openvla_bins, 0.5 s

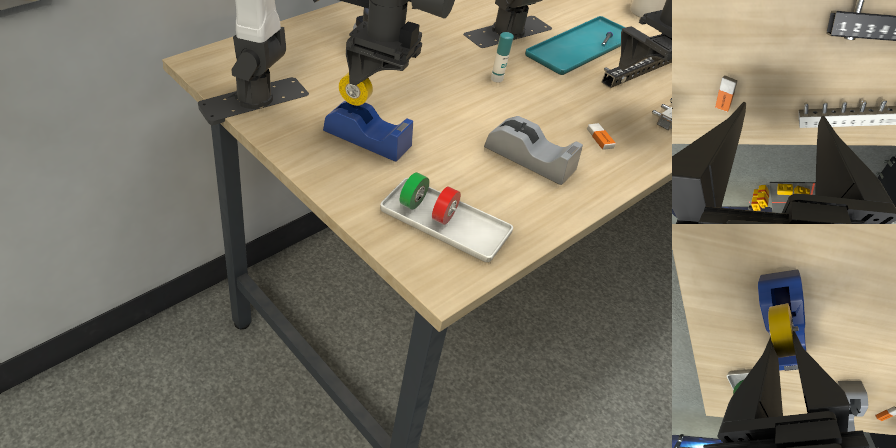R 34 -244 1122, -4 72 70, 49 -59 64, 18. L 535 -291 1200, -3 74 67, 90 -27 34, 75. Camera 724, 4 -72 -70

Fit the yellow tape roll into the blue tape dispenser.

127 131 132 128 130 130 45 128 128 128 128 128 128 255
